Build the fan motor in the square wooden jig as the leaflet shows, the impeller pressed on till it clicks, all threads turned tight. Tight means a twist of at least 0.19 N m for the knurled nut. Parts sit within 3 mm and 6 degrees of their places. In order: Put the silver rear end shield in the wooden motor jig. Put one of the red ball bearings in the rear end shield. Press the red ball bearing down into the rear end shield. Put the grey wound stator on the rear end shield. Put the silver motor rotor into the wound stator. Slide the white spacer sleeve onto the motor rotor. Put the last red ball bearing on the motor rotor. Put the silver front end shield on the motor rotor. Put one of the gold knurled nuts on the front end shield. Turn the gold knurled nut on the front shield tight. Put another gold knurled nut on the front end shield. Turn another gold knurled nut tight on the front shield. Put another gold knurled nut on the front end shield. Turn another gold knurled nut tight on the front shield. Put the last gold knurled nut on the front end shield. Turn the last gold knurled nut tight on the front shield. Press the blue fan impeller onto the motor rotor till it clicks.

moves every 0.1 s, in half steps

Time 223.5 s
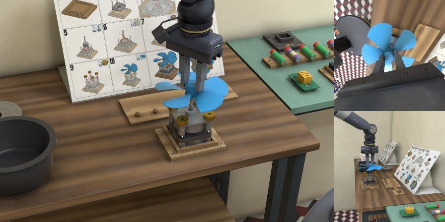C534 R517655503501600500421501562028e570554453

R500502500
R500504500502500501500
R500508500
R501508498
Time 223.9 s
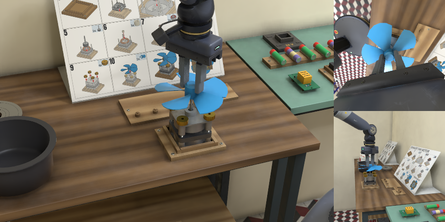C534 R517656503500600500421500562028e570554454

R503510499
R503510499
R502510501
R500510500
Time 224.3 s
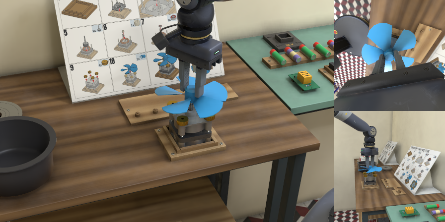C534 R517658503500600500421500562028e569554454

R503512499
R503510499
R502506501
hold
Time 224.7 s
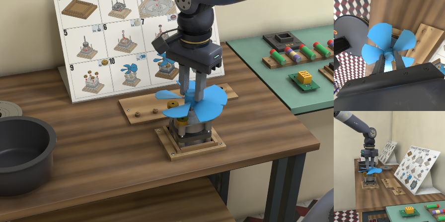C534 R517660503500600500421500562028e569555455

hold
R500504500
R500506500
R502510501
R502512501
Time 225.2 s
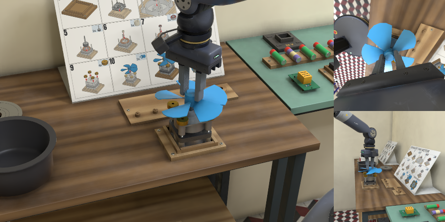C534 R517660503501600500421500562028e568555455

R502516501
R500518500
R500522500
R502522501
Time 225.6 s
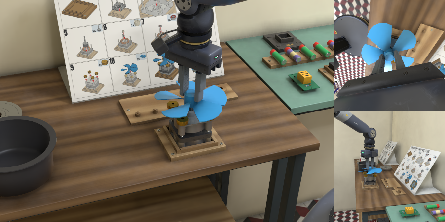C534 R517661503500600500421500562028e568555455

hold
hold
R503514499
R503506499
R503502499
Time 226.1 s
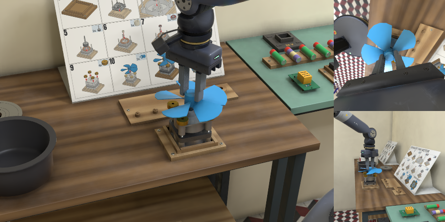C534 R517661503500600501421500562028e568555455

R503496499
hold
hold
R502498501500500500513
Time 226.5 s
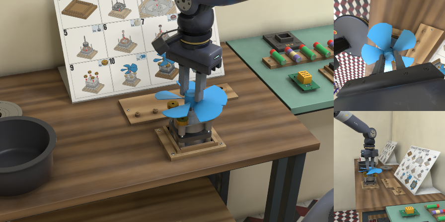C534 R517661503500600500421500562028e569555455

R502500501
hold
hold
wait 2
R502468501499514508500
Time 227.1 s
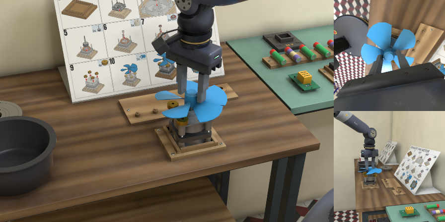C534 R517661503500600500421500562041e568555455

R502436505496530520500
R506424511493548532500
R510426517489562539529
R514430524485570544500
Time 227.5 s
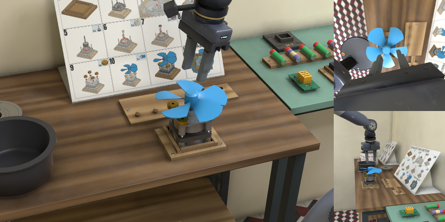C534 R518646506478598499449490585043e580550449

R517436527485568544500
R519438532485566544500
R522438534482566545500
R524448535486556537500
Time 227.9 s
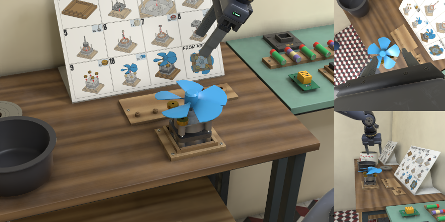C534 R522632513448585506501494600070e590547442

R523460532491542526500
R513480519494520513500
R506494507498506505500
R500500500
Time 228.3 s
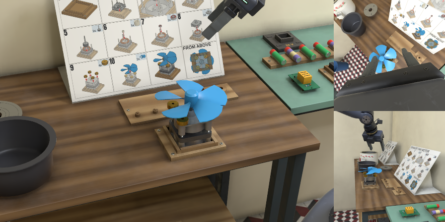C534 R525627517439579513521501598070e592546439

hold
hold
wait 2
R498502499
hold
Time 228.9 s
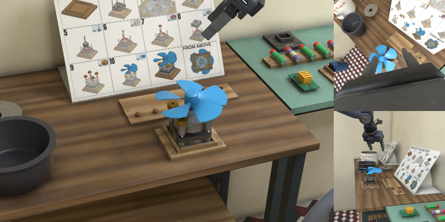C534 R525627517439579513521500598070e592546439

R501500498
hold
hold
hold
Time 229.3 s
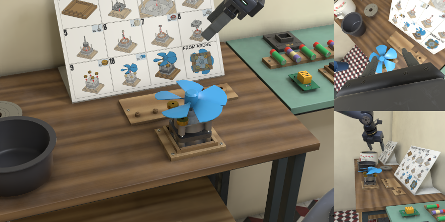C534 R525627517439579513521500598070e592546439

hold
hold
hold
hold
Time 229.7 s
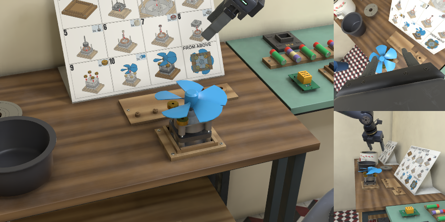C534 R525627517439579513521500598070e592546439

hold
hold
hold
hold
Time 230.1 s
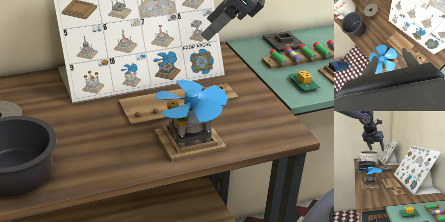C534 R525627517439579513521500598070e592546439

done
